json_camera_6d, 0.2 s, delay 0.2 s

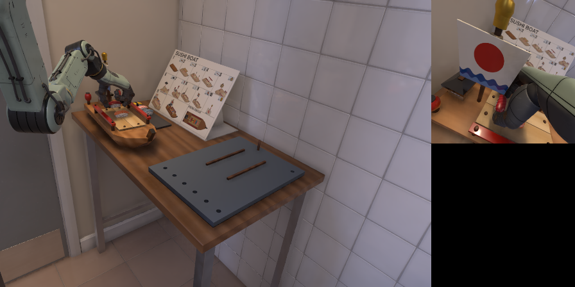R -401 -163 1176, -21 74 64, 79 -25 56, 48, tips 20 22 148, 31 89 150, 8 90 150, -13 49 74. Base. Camera 1372, 10 -88 -46
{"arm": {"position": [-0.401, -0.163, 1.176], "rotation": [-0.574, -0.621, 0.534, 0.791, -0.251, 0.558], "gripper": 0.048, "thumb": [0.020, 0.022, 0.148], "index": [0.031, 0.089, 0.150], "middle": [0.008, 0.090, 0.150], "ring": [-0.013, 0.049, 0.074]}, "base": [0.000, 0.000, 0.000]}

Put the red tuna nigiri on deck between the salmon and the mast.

{"arm": {"position": [-0.401, -0.161, 1.177], "rotation": [-0.567, -0.622, 0.539, 0.796, -0.248, 0.552], "gripper": 0.033, "thumb": [0.020, 0.024, 0.148], "index": [0.031, 0.086, 0.149], "middle": [0.008, 0.089, 0.150], "ring": [-0.013, 0.049, 0.074]}, "base": [0.000, 0.000, 0.000]}
